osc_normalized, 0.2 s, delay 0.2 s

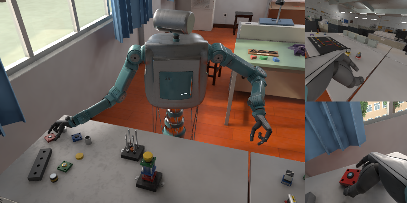R 344 -746 821, 59 -57 -57, -70 -72 0, 51, tips 15 1 125, 15 91 126, 7 43 74. L 515 380 934, 56 -56 -61, -71 -70 0, 11, tips 15 -28 124, 15 -66 125, 6 -44 74. Base. Camera 1424 -62 1770, -83 -5 -55, -4 100 -4

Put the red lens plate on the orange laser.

[0.007, -0.005, -0.007, 0.000, 0.000, 0.000, -0.06, 0.000, 0.000, 0.000, 0.000, 0.000, 0.000, 0.000, 0.000, 0.000, 0.000, 0.000, 0.000, 0.000, 0.000, 0.000, 0.75, 0.000, 0.000, 0.000, 0.000, 0.000, 0.000, 0.000, 0.000, 0.000, 0.000, 0.000, 0.000]
